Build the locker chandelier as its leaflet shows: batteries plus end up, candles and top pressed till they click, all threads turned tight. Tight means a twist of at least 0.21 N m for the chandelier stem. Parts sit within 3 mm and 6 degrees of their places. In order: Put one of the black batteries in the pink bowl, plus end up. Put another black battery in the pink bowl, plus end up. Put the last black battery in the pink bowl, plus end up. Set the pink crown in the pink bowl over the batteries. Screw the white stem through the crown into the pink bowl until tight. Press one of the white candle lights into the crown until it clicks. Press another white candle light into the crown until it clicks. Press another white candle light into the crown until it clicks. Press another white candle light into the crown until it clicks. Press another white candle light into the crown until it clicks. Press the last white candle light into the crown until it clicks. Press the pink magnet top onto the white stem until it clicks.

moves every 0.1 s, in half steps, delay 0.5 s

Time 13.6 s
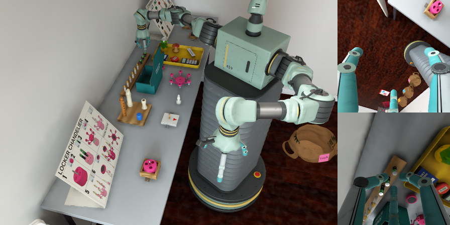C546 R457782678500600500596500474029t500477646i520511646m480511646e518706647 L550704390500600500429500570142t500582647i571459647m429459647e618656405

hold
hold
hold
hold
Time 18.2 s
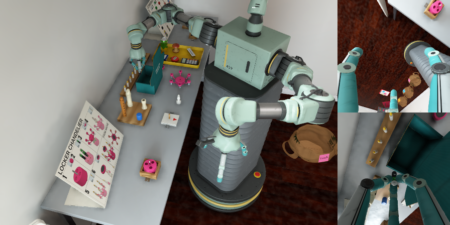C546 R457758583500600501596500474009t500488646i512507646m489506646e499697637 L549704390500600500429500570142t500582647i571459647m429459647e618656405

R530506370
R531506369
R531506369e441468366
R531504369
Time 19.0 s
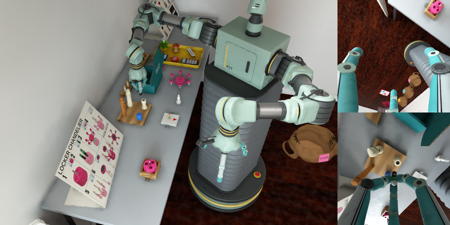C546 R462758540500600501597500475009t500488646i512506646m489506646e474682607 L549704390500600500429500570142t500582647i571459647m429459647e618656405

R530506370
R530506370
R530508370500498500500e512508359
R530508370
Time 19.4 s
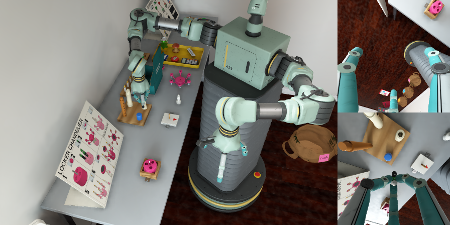C546 R467759514500600500597500475009t500488646i512506646m489506646e465678578 L550704390500600500429500570142t500582647i571459647m429459647e618656405

R530508370
R528508371
R527510374498500501500
R527512378
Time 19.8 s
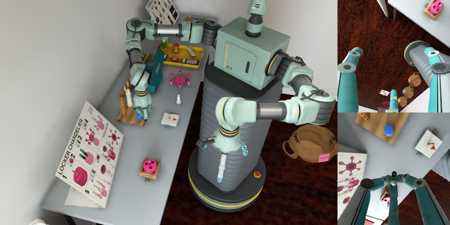C546 R472761491500600500597500475009t500488646i512506646m489506646e465680555 L550704390500600500429500570142t500582647i571459647m429459647e618656405

R525512391
R523510408
R516510430
R513512452
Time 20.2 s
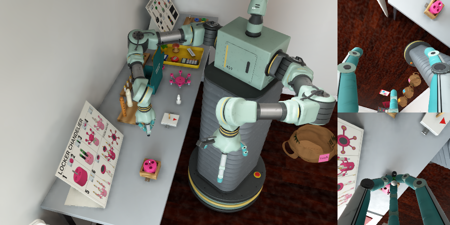C546 R476763471501600501597500475009t500488646i512506646m489506646e469681537 L550704390500600500429500570142t500582647i571459647m429459647e619656405

R505510472
R503506489
hold
R500496504498500501500
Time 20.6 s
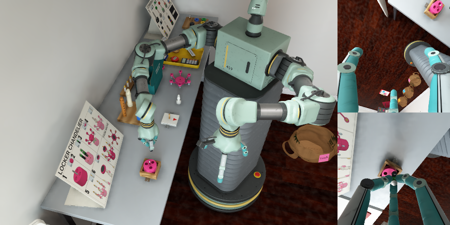C546 R480765449500600501597500475009t500488646i512506646m489506646e479686515 L550704390500600500429500570142t500582647i571459647m429459647e619656405

R500496504
hold
R498502505
R497510511
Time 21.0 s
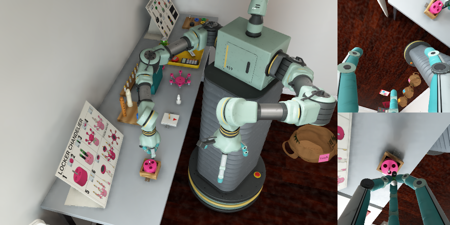C546 R481767443500600501597500475009t500488646i512506646m489506646e482688511 L550704390500600500429500570142t500582647i571459647m429459647e619656405

R496522514
R496534514
R498538508
R498534505
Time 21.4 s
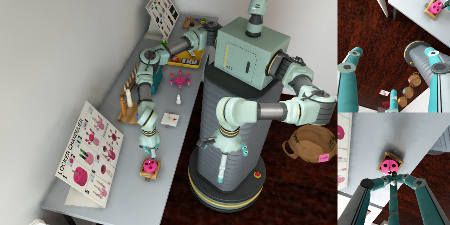C546 R481767443500600500597500475009t500488646i512506646m489506646e482688511 L550704390500600500429500570142t500582647i571459647m429459647e619656405

R502522504
Rm507496496
hold
hold
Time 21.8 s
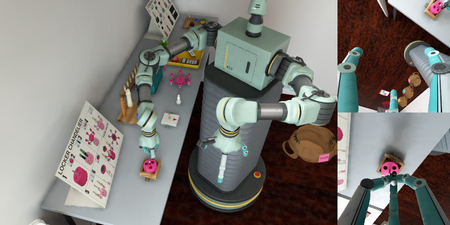C546 R481771444500600500597500475009t500488646i512506646m489506646e481690512 L550704390500600500429500570142t500582647i571459647m429459647e619656405

hold
hold
hold
R498496505
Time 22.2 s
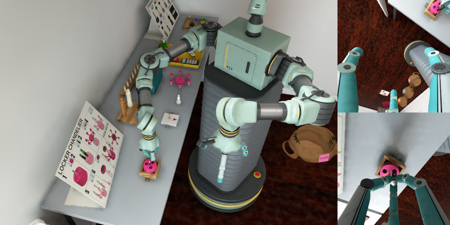C546 R480776445500600500597500475009t500488646i512506646m489506646e481693512 L550704390500600500429500570142t500582647i571459647m429459647e619656405

hold
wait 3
R502502504
R504506503t501506497m506497497
R504510503
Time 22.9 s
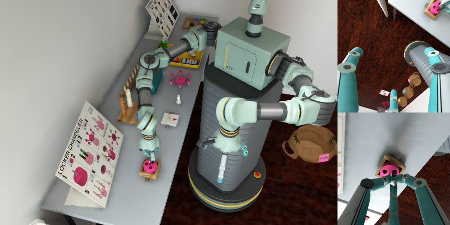C546 R480776445500600500597500475009t500488646i512506646m489506646e481693512 L550704390500600500429500570142t500582647i571459647m429459647e619656405

R503510501
R501510502
R502510504
R502510504
R502510504
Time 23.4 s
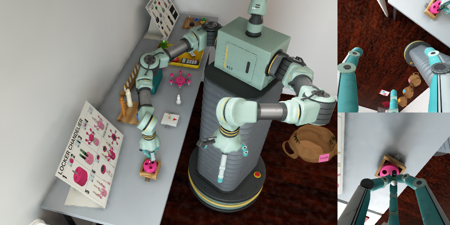C546 R480777445500600500597500475009t500488646i512506646m489506646e481694512 L550704390500600500429500570142t500582647i571459647m429459647e619656405

R502508504
R500508504
R500508504
R499510503
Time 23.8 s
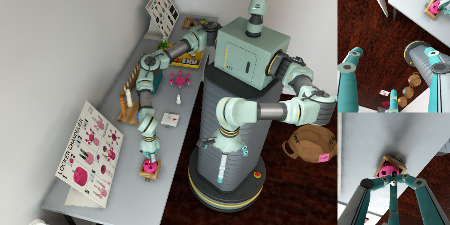C546 R481779445500600500597500475009t500488646i512506646m489506646e482695511 L550704390500600500429500570142t500582647i571459647m429459647e619656405

R501510502
R502510504
R502508504
R502508504
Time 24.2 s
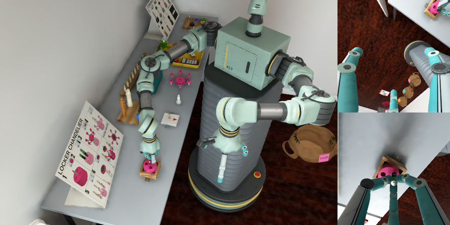C546 R481781445500600500597500475009t500488646i512506646m489506646e482697511 L550704390500600500429500570142t500582647i571459647m429459647e619656405

R502508504
R502510504
R500510504
R499508503
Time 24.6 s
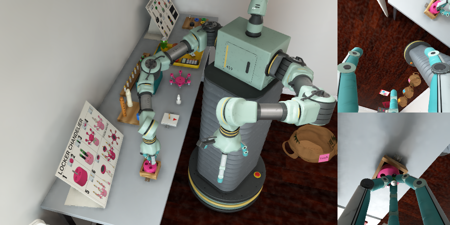C546 R481783445500600500597500475009t500488646i512506646m489506646e483698511 L550704390500600500429500570142t500582647i571459647m429459647e619656405

R501504502
R502502504
hold
hold
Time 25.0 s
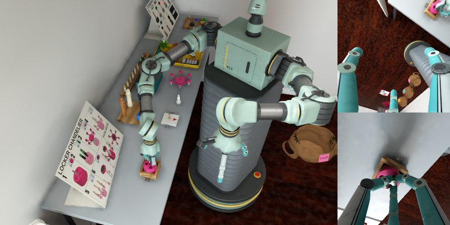C546 R481786445500600500597500475009t500488646i512506646m489506646e483700511 L550704390500600500429500570142t500582647i571459647m429459647e619656405

hold
R502494504t501505498i494495497m505497498
R501490502t500502499i498498499m502499499
R501480502t500499500i501500500m499500500
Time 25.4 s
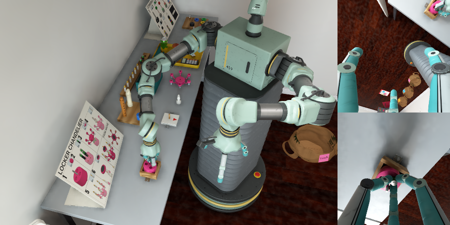C546 R481787445500600500597500475009t500488646i512506646m489506646e483701511 L550704390500600500429500570142t500582647i571459647m429459647e619656405

R500470504t500498500i502501500m498501500
R499454510t500497500i502502500m497502500
R496442523t500496500i503502500m496502500
R490444553t500492500i505503500m494504500
R482452585i505503500
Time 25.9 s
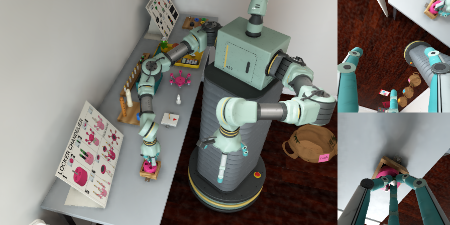C546 R481786445500600500597500475011t500488646i513507647m488506646e483700511 L550704390500600500429500570142t500582647i571459647m429459647e619656405

R474464612
R472468624t500498500
R470470630
R473472631
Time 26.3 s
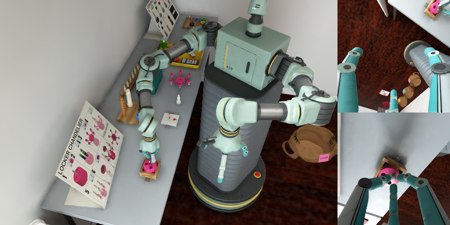C546 R480778448500600500597500475020t500482646i516509647m484509646e480694515 L550704390500600500429500570142t500582647i571459647m429459647e619656405

R472474629
R472474629e476472620
R472474629
R473476631
